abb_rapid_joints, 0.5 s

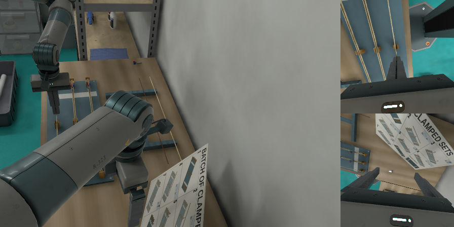R joints -7 97 -1 127 91 -80 37, 396 -494 303, 0 0 -100, 0 -100 0, 128. L joints 61 26 -111 132 -132 85 15, 311 83 63, 0 0 -100, -99 14 0, 1. Torso joints 863. Base. Camera 271 -829 917, 38 62 -69, 90 -41 14
T_ROB_R: MoveAbsJ [-6.7,96.6,-1.1,126.6,90.6,-79.7,36.9], vmax, fine, tool0;
T_ROB_R: g_MoveTo 128.0;
T_ROB_L: MoveAbsJ [61.1,26.2,-110.8,131.6,-131.9,84.6,14.5], vmax, fine, tool0;
T_ROB_L: g_MoveTo 1.4;
Set_torso [863.1];
Set_base [0.0,0.0,0.0];

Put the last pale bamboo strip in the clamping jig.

T_ROB_L: MoveAbsJ [60.1,26.2,-111.3,129.9,-133.0,83.5,13.6], vmax, fine, tool0;
T_ROB_L: g_MoveTo 0.2;
Set_base [0.0,-0.1,0.0];
